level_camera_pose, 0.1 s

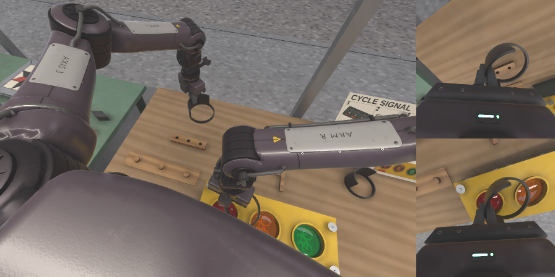R 58 564 141, 0 100 0, 88 0 -47, 4. L -64 576 554, 0 100 0, 67 0 -75, 4. Base. Camera 746, 0 85 53, 100 0 0
R515641285500600500588500453004 L484644389500600500567500425004 B500500500

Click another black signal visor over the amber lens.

R514641286500600500588500453000 L484644389500600500567500426000 B496444542
